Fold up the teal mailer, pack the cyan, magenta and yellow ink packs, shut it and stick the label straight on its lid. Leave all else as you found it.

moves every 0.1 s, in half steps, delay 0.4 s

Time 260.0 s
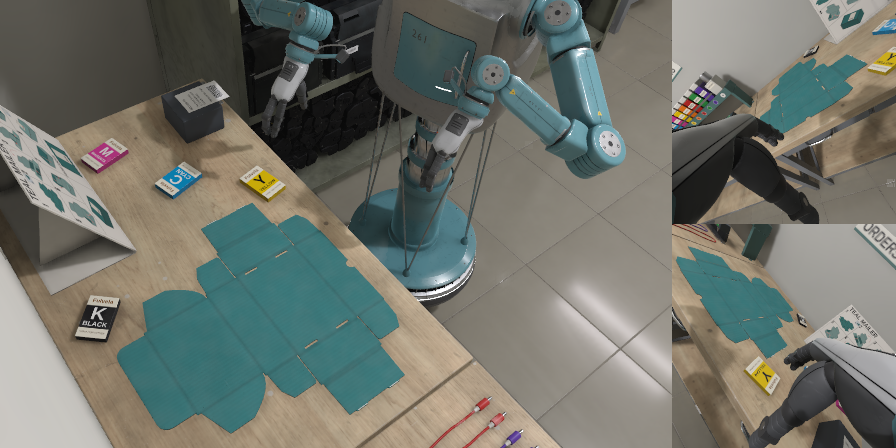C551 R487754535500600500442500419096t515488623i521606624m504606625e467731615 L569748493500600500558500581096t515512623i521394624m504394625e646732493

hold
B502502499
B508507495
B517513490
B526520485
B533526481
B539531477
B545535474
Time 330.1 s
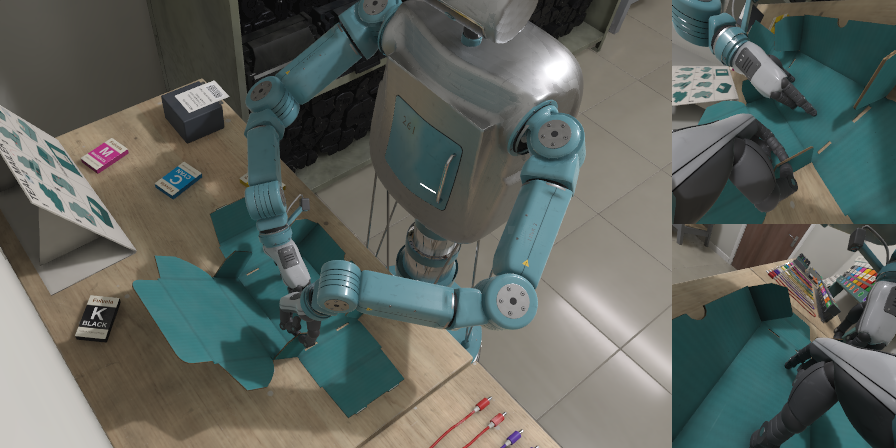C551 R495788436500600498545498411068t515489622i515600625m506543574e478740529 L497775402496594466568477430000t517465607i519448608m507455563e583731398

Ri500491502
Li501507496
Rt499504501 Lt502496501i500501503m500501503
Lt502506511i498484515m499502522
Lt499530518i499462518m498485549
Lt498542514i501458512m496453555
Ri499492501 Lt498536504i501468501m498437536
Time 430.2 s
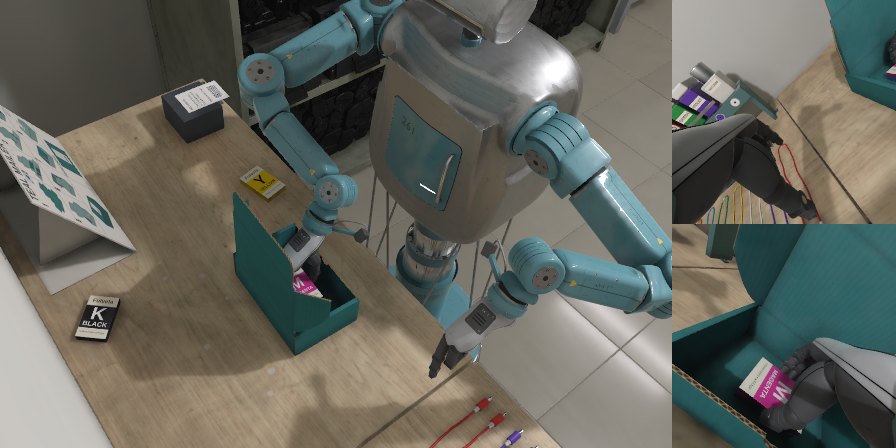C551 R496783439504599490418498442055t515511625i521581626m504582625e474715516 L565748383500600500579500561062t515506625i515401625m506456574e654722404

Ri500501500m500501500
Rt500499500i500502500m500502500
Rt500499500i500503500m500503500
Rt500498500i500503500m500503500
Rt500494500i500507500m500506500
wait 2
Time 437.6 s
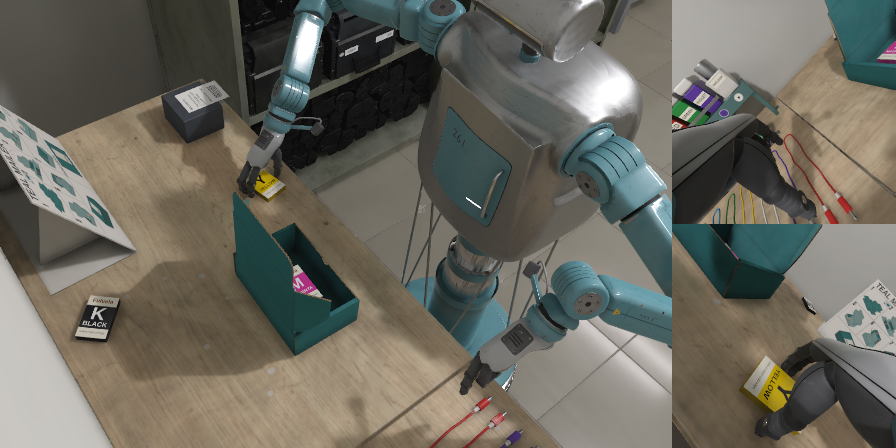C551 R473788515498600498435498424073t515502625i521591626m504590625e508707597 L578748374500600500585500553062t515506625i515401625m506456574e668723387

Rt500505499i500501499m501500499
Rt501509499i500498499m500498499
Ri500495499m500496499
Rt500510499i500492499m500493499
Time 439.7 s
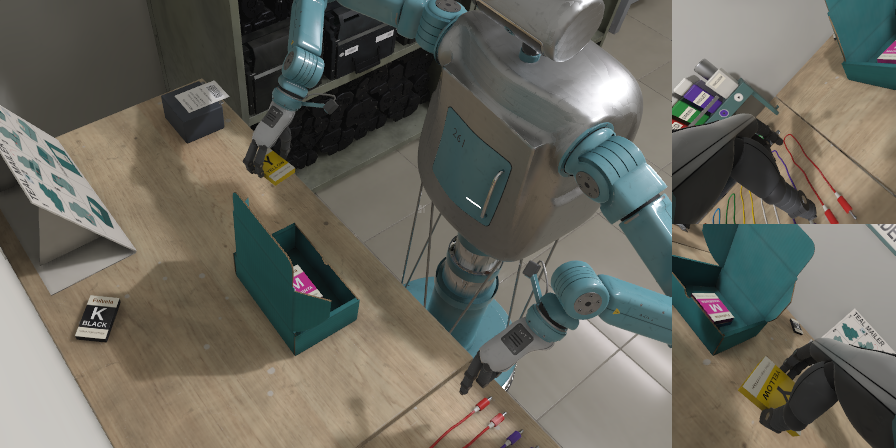C551 R480758499498600498431497428055t515511624i521581625m504581625e503698590 L578748374500600500585500553062t515506625i515401625m506456574e668723387

R531500389498510499500e490502371
R525504387497510501500e501504373
R518508390499510502500e511508380
R513518401500508500500e518516394
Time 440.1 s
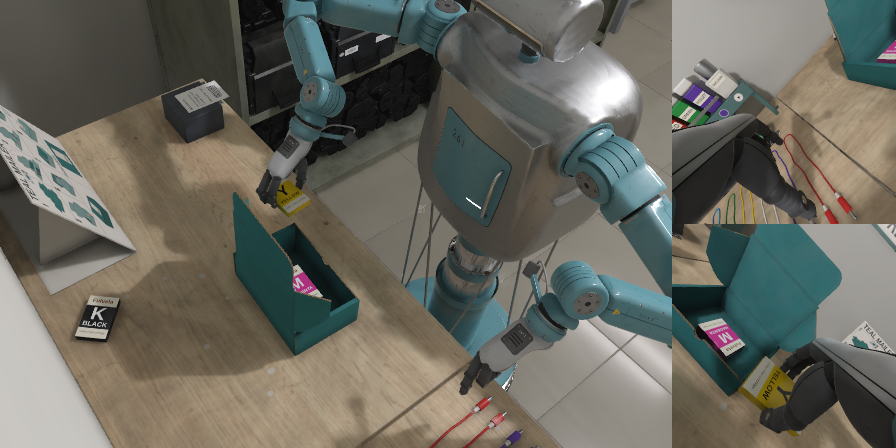C551 R489757476498600499426498433055t515511624i521581625m504581625e493697565 L578748374500600500585500553062t515506625i515401625m506456574e668723386

R511530416500508500500e521522415
R506548441e518532440
R502564465499502502500e514538461
R500572486e509542479
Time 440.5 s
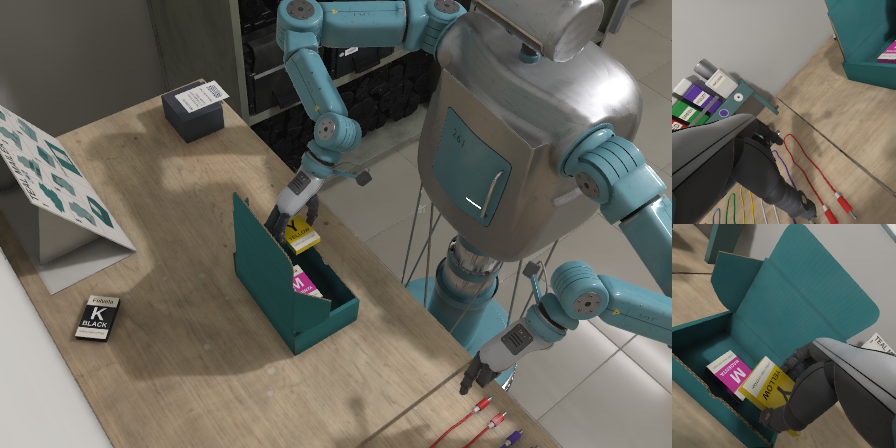C551 R494758453498600499421498439055t515511624i521581625m504581625e493698538 L578748374500600500585500553062t515506625i515401625m506456574e668723386

R499566494e507536490
R499552502
R501536503
R499520502
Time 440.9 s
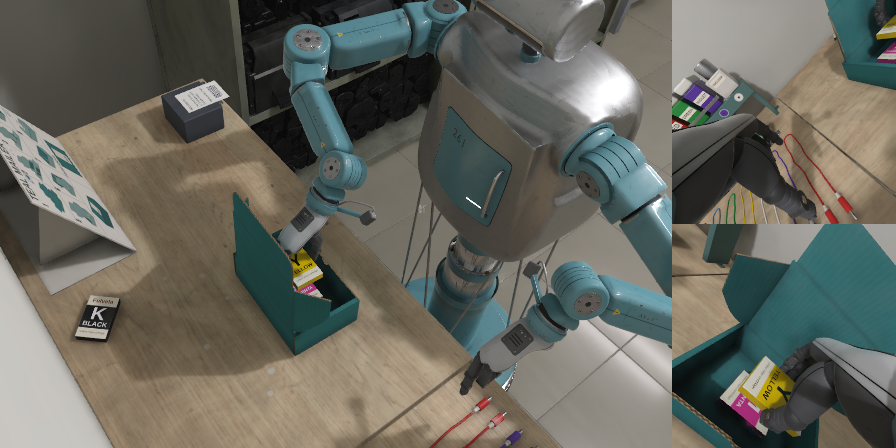C551 R496767439498600499419498442055t515511624i521581625m504581625e497704523 L578748374500600500585500553062t515506625i515401625m506456574e668723386

hold
hold
hold
Rt500506500i500497500m500497500
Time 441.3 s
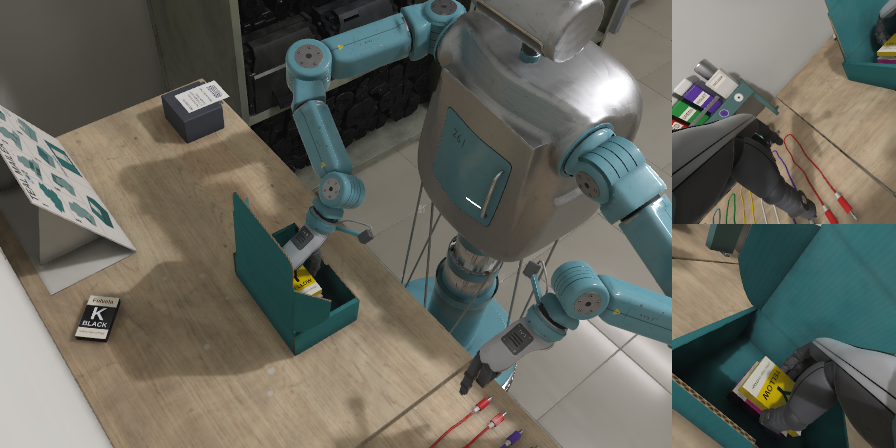C551 R496779439498600499419497442055t515511624i521581625m504581625e498710522 L578748374500600500585500553062t515506625i515401625m506456574e668723386

Rt500501500i500499500m500499500
Rt500499500i500501500m500501500
Rt500499500i500502500m500502500
Rt500498500i500503500m500502500
Rt500497500i500503500m500503500
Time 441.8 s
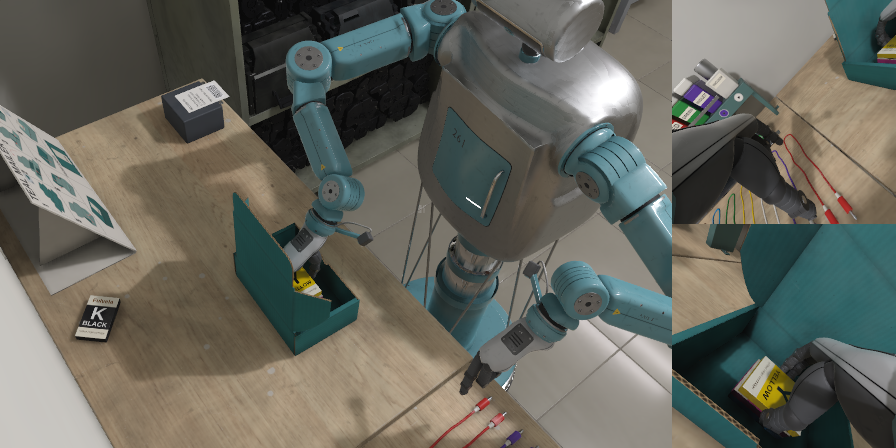C551 R496779439498600499419497442056t515510624i521581625m504581625e498711522 L578748374500600500585500553062t515506625i515401625m506456574e668723386

Rt500494500i500507500m500507500
hold
Rt500497500
hold
hold
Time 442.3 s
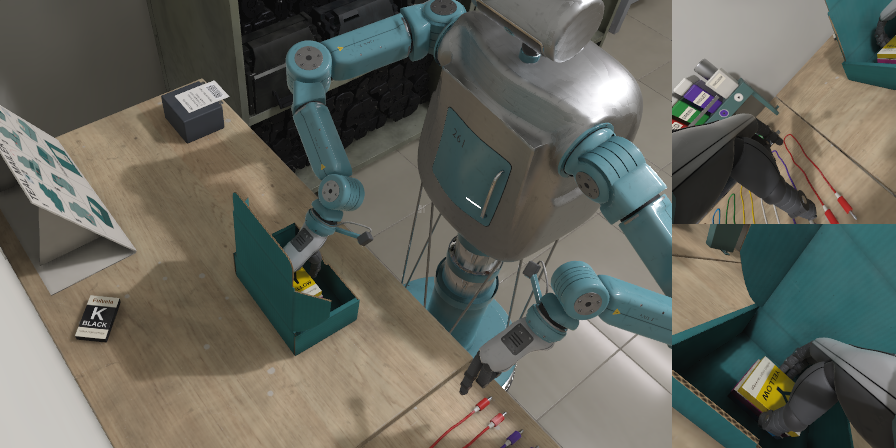C551 R496779439498600499419497442063t515507624i521585626m504585625e498711522 L578748374500600500585500553062t515506625i515401625m506456574e668723386

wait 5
Lm500500501
Lt500502500i502498500m499499512
Lt500504499i504496499m498491532
Lt500505499i505495499m498462546
Lt500505499i504495499m499441536
Lm500449516
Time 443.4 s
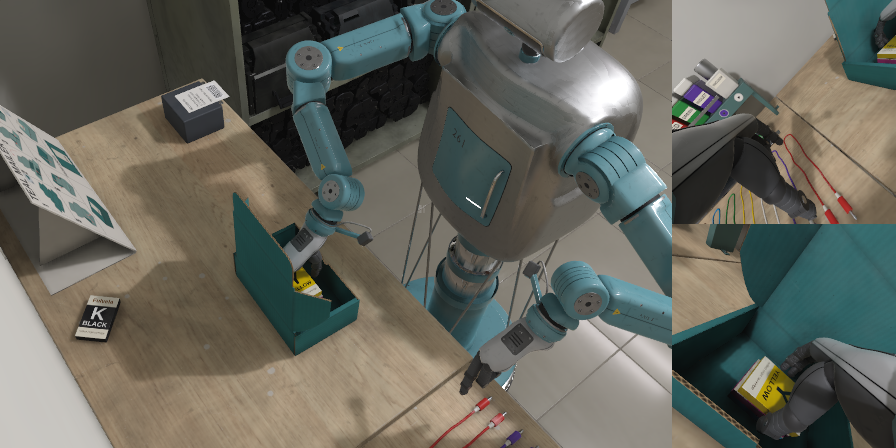C551 R496779439498600499419497442072t515503624i521590626m504590625e498711522 L578748374500600500585500553062t515506625i515401625m506456575e668723386

Lm500475501
Lm500491499
hold
R500476500t500507500i500495500m500494500 L490502508500508500500t500493501i500506501m500506500
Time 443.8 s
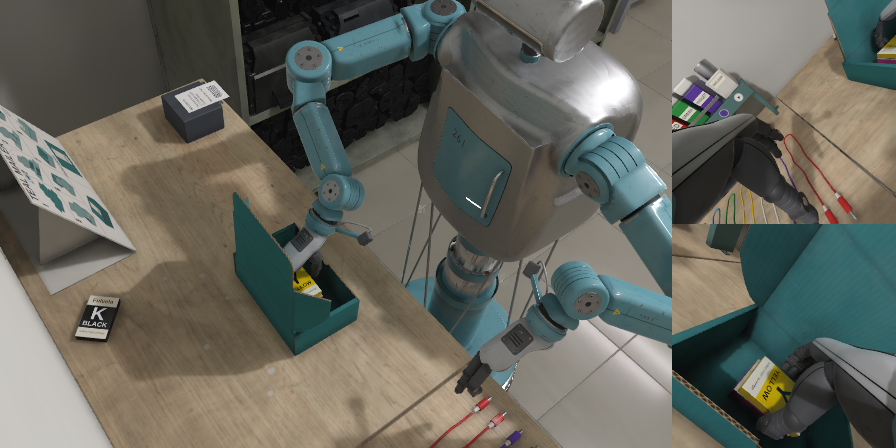C551 R496779439498600499419497442072t515503624i521590626m504590625e498711522 L578748374500600500585500553095t515512623i521394624m504410626e668723386

R500434500499502502500t500512500i500489500m500489500 L472504524501524503500t500488501i500511501m500512500
R499402504496502507500t500513500i500488500m500488500e490446515 L457506536501536506500t500484501i500512501m500512500
R499394509493500510500t500511500i500488500m500488500e489440519 L452508540501538506500t500487500i500512500m500512500
R497398515488500514500t500509500i500495500m500495500e489444527 L452508540501538506500t500487500i500512500m500512500e478458478
